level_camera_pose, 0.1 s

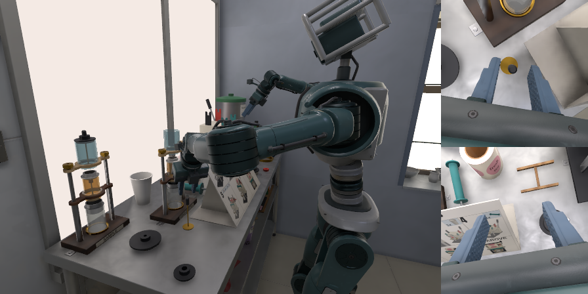R 131 147 1232, -54 82 20, 34 -1 94, 68. L -114 360 776, -19 90 39, 91 1 42, 36. Base. Camera 508, 0 26 97, 100 0 0
R533537558446582520534499594068 L471590444481590539591501542036 B500500500

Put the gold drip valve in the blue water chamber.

L471593444481590539591501542036
